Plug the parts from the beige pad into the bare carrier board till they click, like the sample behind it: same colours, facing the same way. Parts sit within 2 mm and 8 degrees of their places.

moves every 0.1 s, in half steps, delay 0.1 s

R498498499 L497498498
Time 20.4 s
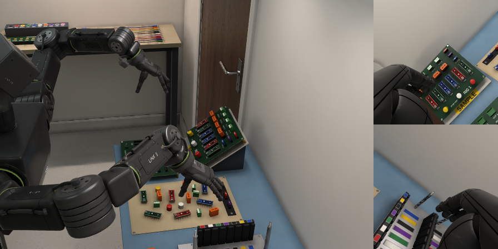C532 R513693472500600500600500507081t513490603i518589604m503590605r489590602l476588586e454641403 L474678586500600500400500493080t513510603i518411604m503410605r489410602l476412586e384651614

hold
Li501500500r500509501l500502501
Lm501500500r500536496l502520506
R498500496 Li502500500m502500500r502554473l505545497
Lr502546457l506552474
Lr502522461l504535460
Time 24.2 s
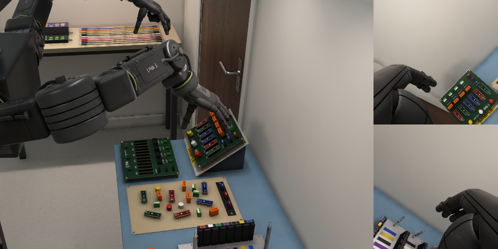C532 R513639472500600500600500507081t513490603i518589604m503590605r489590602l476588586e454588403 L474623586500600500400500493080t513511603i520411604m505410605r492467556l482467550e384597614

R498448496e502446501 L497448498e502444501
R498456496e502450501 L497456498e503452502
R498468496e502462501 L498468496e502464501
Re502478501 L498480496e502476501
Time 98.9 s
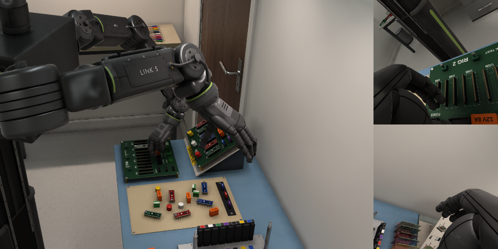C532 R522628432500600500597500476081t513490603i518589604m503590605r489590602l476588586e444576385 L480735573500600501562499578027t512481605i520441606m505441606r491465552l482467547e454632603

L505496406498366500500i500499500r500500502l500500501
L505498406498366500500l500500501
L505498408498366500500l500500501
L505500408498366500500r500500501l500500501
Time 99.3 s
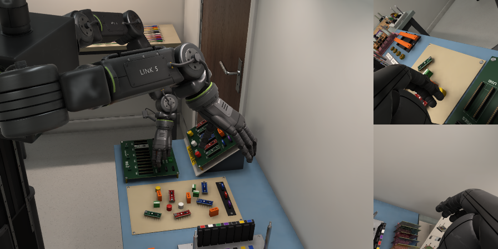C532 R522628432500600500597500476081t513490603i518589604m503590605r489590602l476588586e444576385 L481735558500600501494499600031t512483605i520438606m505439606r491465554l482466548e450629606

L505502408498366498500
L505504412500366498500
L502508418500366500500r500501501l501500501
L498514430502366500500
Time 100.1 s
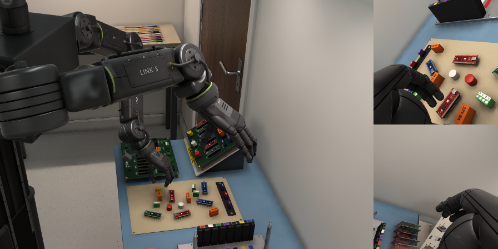C532 R522628432500600500597500476081t513490603i518589604m503590605r489590602l476588586e444576385 L483738534500600499400500506031t512483605i520438606m505439606r491466555l482467550e451651595

L494514492502446500500
hold
hold
hold
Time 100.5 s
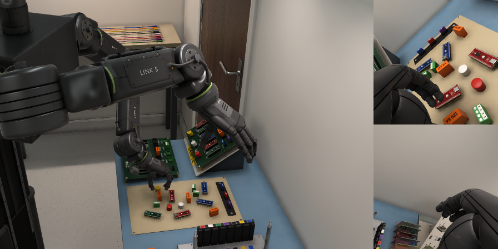C532 R522628432500600500597500476081t513490603i518589604m503590605r489590602l476588586e444576385 L483740532500600500403500475031t512483605i520438606m505439606r491466555l482468550e450657591

hold
L498516500t500496500i500506500m500503500
L498532500t500494500i500508500m500506500e505512486
L498540500i500508499
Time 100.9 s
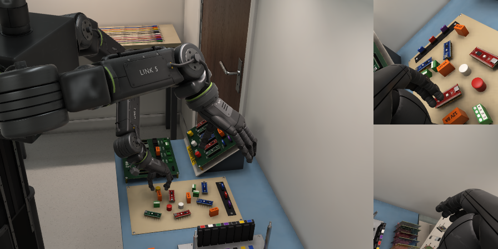C532 R522628432500600500597500476081t513490603i518589604m503590605r489590602l476588586e444576385 L483742533500600500403500475028t512481605i520441606m505441606r491466555l482468550e450658590

L498536500t500495500i500508499m500506500
L498526500t500495500i500507500m500506500
L498516500t500495500i500505500m500506500
Lt500495500i500506500m500506500
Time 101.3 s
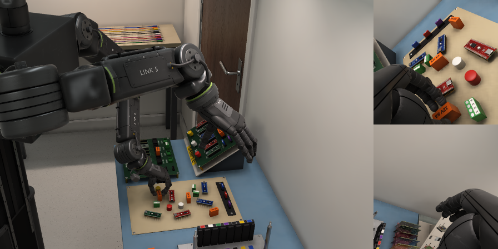C532 R522628432500600500597500476081t513490603i518589604m503590605r489590602l476588586e444576385 L483747533500600500403500475013t512475605i520450606m505448606r491466555l482468550e450660588

Lt500498500i500503500m500506500
Lt500496499i499503499m500502499
Lt501492497i499504498m500503498r500500498l501499498
Ll501500498
Lr500500497
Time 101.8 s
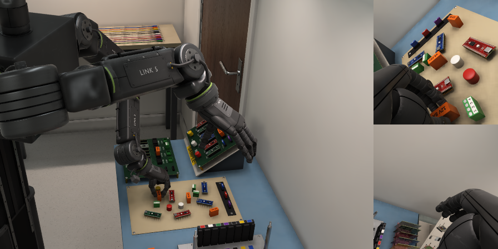C532 R522628432500600500597500476081t513490603i518589604m503590605r489590602l476588586e444576385 L483748533500600500403500475009t512473605i520452606m506451606r492466554l482467549e450660587

L498488500t501493498l500500498
L498468500
L498448504500508500500r500500498l500500498
L497434510500524500500
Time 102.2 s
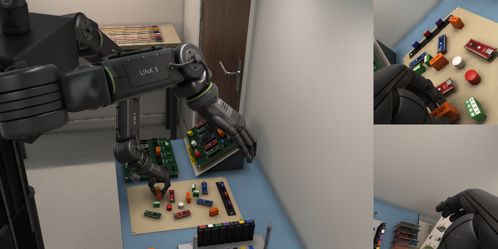C532 R522628432500600500597500476081t513490603i518589604m503590605r489590602l476588586e444576385 L483744533500600500403500476009t512473604i521452606m506451606r492466552l482467547e450658589

L497434526500550500500
L496440542500578498500r500499499l500499499
L493450558500598500500
L488462569500610500500
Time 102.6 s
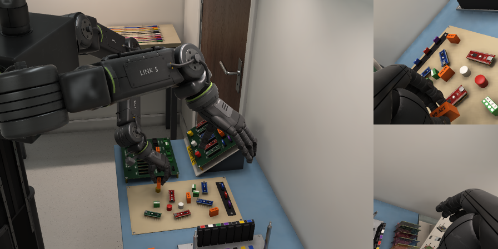C532 R522628432500600500597500476081t513490603i518589604m503590605r489590602l476588586e444576385 L483735538500600501401500511009t513473604i521452606m506451606r492466551l482466546e450644600

L488472577498614500500
L488482581498614500500
L488488573500600500500
L487494557502574502500
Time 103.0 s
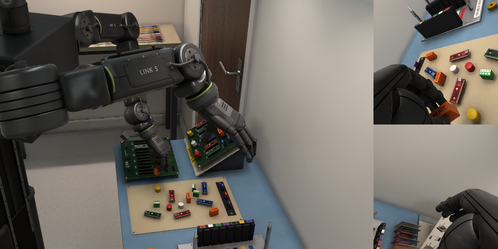C532 R522628432500600500597500476081t513490603i518589604m503590605r489590602l476588586e444576385 L482731550501600499425502566009t513473604i521452606m506451606r492466550l482466546e447628607

L488498539502550502500
L493500526500534502500
L495502518500528502500
L495502518500524502500e470514506
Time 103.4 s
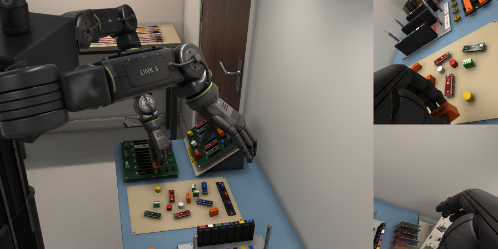C532 R522628432500600500597500476081t513490603i518589604m503590605r489590602l476588586e444576385 L481731555500600500443500582009t513473604i521452606m506451606r492466550l482466546e445625609

L495500520502524500500e466516506
L495498524502522500500
L497498524502524498500
L497498526500532498500
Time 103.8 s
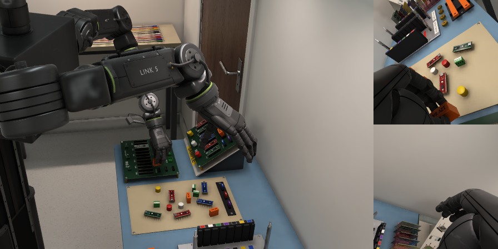C532 R522628432500600500597500476081t513490603i518589604m503590605r489590602l476588586e444576385 L480731558500600500455499589009t513473604i521452606m506451606r492466550l482466546e440627610

L494498544500556498500
L493498560500582500500
L490498574500602500500
L490496580500610500500
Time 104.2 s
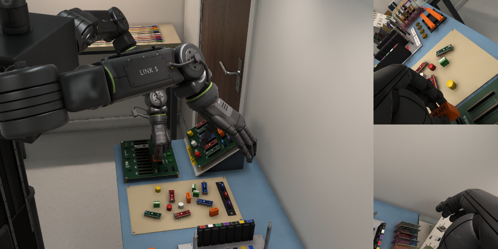C532 R522628432500600500597500476081t513490603i518589604m503590605r489590602l476588586e444576385 L480731567500600501492499600009t513473604i521452606m506451606r492466550l482466546e438630609

L489496584500614500500
L489496584500614502500
L489498584502614502500
L490500582502614502500e539528478
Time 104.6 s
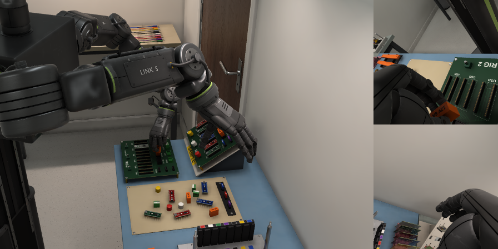C532 R522628432500600500597500476081t513490603i518589604m503590605r489590602l476588586e444576385 L478731578501600499545500589009t513473604i521452606m506451606r492466550l482466546e440634608

L490502580502616502500e547512481
L492506576502612500500e551502483
L492514568502598500500e545500484
L495524556504578500500e539506482
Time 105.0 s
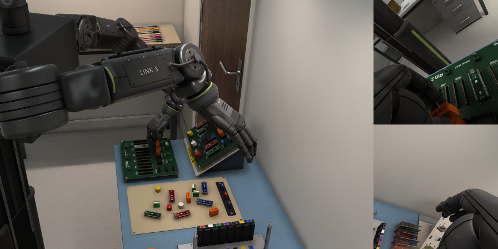C532 R522628432500600500597500476081t513490603i518589604m503590605r489590602l476588586e444576385 L477732592500600499592500540009t513473604i521452606m506451606r492466550l482466546e448636604

L496536538504550500500e531518480
L497540522e525524479
L497530510
L498516504
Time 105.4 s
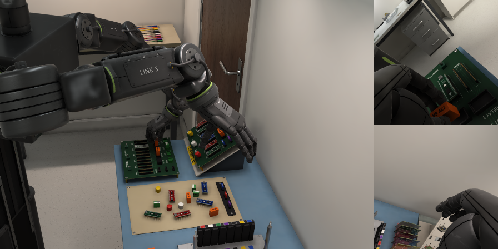C532 R522628432500600500597500476081t513490603i518589604m503590605r489590602l476588586e444576385 L476738597500600500598500520009t513473604i521452606m506451606r492466550l482466546e452639602

hold
hold
hold
L500500498500494500500
L500502498500490500500
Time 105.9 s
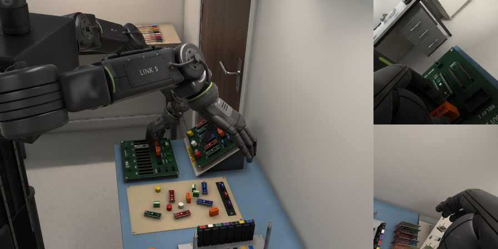C532 R522628432500600500597500476081t513490603i518589604m503590605r489590602l476588586e444576385 L476739598500600500598500520009t513473604i521452606m506451606r492466550l482466546e452640601

L500504498500490500500
L498508498e510502493
hold
hold
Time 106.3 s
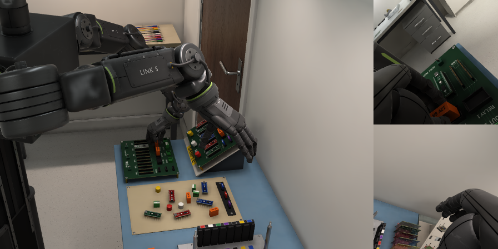C532 R522628432500600500597500476081t513490603i518589604m503590605r489590602l476588586e444576385 L477740597500600500597500524009t513473604i521452606m506451606r492466550l482466546e453640600

hold
hold
hold
L498500500t502491497i498505498m499505497r500499499
L498502500t503481494i497510496m499509495
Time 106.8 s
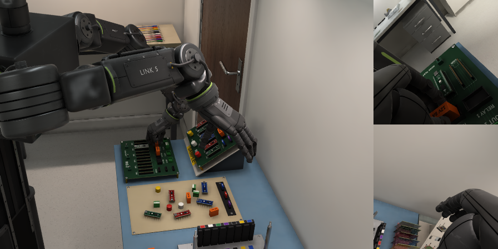C532 R522628432500600500597500476081t513490603i518589604m503590605r489590602l476588586e444576385 L477741597500600500597500524009t513473604i520452606m506451605r492465550l482466546e453640600

L498508500t504472487i497515493m499514492l500499499
L498512498t504470486i497516493r500499498l500499498
L498514498
L498516500m496514493
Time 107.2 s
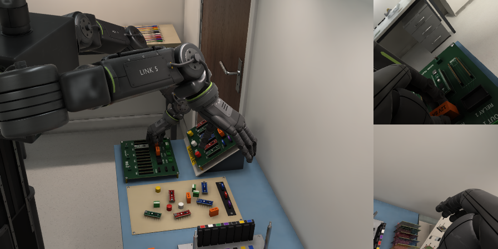C532 R522628432500600500597500476081t513490603i518589604m503590605r489590602l476588586e444576385 L477742597500600500597500524006t513472604i522453605m508452604r492464548l482465544e454641599

L498520500r500500499l500500499
L498524500
hold
hold
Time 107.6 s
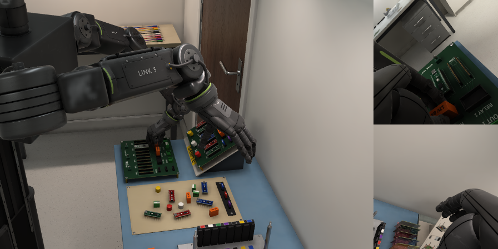C532 R522628431500600500597500476081t513490603i518589604m503590605r489590602l476588586e445576385 L476743597500600501597500524006t513472604i521454605m506452604r492464548l481465543e454642599

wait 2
L498510500t503477491i497511496m498509496r500499499
L498502500t502482494i497508497m499507498
L500500500t502486496i498506498m499505499
L500500498t501489497i498505498m500504499
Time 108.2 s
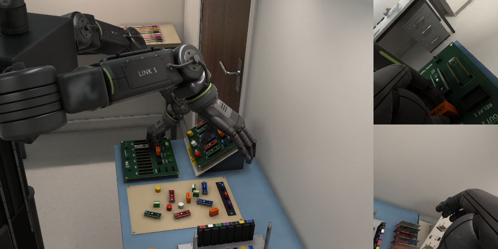C532 R522628431500600500597500476081t513490603i518589604m503590605r489590602l476588586e445576385 L476742598500600501597500524007t512472604i521453605m505452604r492464547l481465543e454642599

L498496498t501491498i499504499m499504499
L498492498t501493498m499503499r499500500
L498492498t501494499i499504499r500501501l501500501
Li499503499r500501502
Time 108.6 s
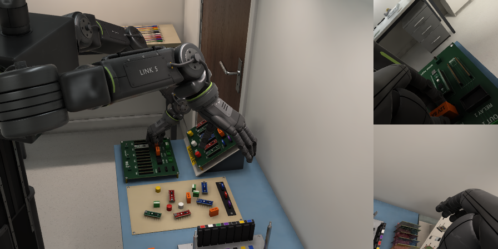C532 R522628432500600500597500476081t513490603i518589604m503590605r489590602l476588586e444576385 L476742598500600500597500524009t512473605i520452606m505451605r491463547l481465543e454641600

Lt501495499m500503499r500501503l501501502
hold
Lr500501502l500501502
Lt500495499
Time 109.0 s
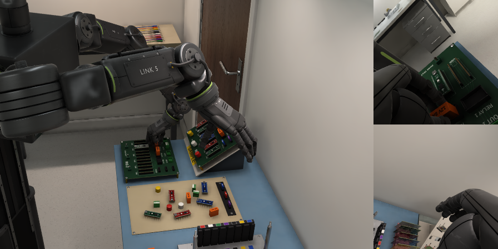C532 R522628432500600500597500476081t513490603i518589604m503590605r489590602l476588586e444576385 L476742598500600500597500524009t512473605i520452606m505451606r492465550l482466545e454641600

L502486494500498496500t500498499i500501499m500501499
L507466484502496492500t499500500i500501500m499500500r500499499l500500499
L520456461505484486500t500501500i500499500m500499500
L538460428507466480500t500503500i499499500m500499500
L556472399507448476500t500503500i499498499m500498499
